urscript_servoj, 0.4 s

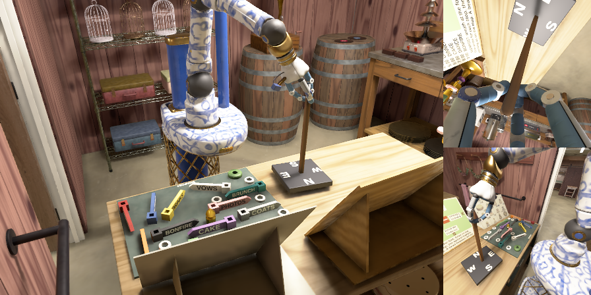R joints 3 6 23 107 28 53 -160, 453 247 325, 12 49 -86, -97 25 1, 5, tips 0 -20 146, 6 4 145, -4 3 145. Torso joints 589. Base. Camera 1335 -411 731, -82 32 -48, 38 92 -4
servoj([0.0458, 0.1022, 0.4031, 1.8627, 0.4931, 0.9326, -2.7844])
rq_move(246)
set_thumb([0.000, -0.020, 0.146])
set_index([0.006, 0.004, 0.145])
set_middle([-0.004, 0.003, 0.145])
set_torso([0.589])
set_base([0.000, 0.000, 0.0000])

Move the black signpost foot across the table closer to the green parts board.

servoj([0.0832, 0.0554, 0.3776, 1.9161, 0.5205, 0.9492, -2.8479])
rq_move(194)
set_thumb([0.000, 0.011, 0.128])
set_index([-0.027, -0.015, 0.113])
set_middle([0.028, -0.016, 0.112])
set_base([0.000, 0.000, 0.0001])
